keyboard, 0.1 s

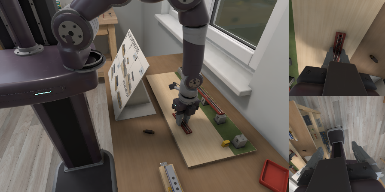R -369 191 149, 0 100 0, -97 0 -24, 94. L 165 547 495, -1 100 0, -93 -1 -36, 25. Base. Camera 576, 0 64 77, 100 -1 0

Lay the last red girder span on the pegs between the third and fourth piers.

L> d12 r11 s3 x10
